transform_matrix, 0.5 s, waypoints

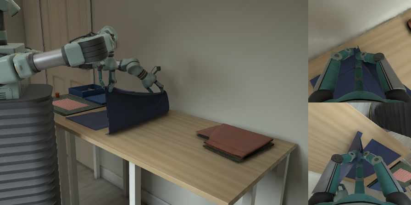R 472 -48 230, 0 0 -100, -50 86 0, 0, tips 0 -12 148, 4 3 148, -5 3 149. L 820 186 136, 74 -3 -67, 33 -86 40, 9, tips 0 -4 139, 13 -12 149, -13 -11 149. Base. Camera 305 -1344 519, 28 92 -27, 96 -29 1
right matrix: -0.865 -0.503 -0.004 0.472 -0.503 0.865 0.002 -0.048 0.002 0.004 -1.000 0.230; gripper: 0.000; thumb: 0.000 -0.012 0.148; index: 0.004 0.003 0.148; middle: -0.005 0.003 0.149
left matrix: 0.589 0.326 0.739 0.820 0.517 -0.855 -0.035 0.186 0.621 0.403 -0.672 0.136; gripper: 0.009; thumb: 0.000 -0.004 0.139; index: 0.013 -0.012 0.149; middle: -0.013 -0.011 0.149
base: 0.000 0.000 0.000

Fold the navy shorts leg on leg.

right matrix: -0.867 -0.498 -0.004 0.486 -0.498 0.867 0.002 -0.074 0.003 0.004 -1.000 0.230; gripper: 0.048; thumb: 0.000 0.020 0.125; index: -0.032 -0.019 0.110; middle: 0.033 -0.020 0.110
left matrix: 0.594 0.318 0.739 0.836 0.511 -0.859 -0.041 0.157 0.621 0.402 -0.672 0.137; gripper: 0.000; thumb: 0.000 -0.007 0.137; index: 0.010 -0.006 0.147; middle: -0.010 -0.006 0.147
base: -0.013 0.019 0.007
